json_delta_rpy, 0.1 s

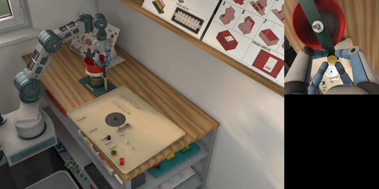R 582 121 230, 0 0 -100, 44 -90 0, 34, tips 0 -26 157, 26 0 157, 0 26 157, -26 0 157. Base. Camera -183 -1283 1263, 47 62 -63, 80 -60 1

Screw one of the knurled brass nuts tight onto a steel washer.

{"arm": {"position": {"x": -0.1, "y": -0.3, "z": 0.2}, "rotation": {"roll": 0.0, "pitch": 0.0, "yaw": 11.5}}}
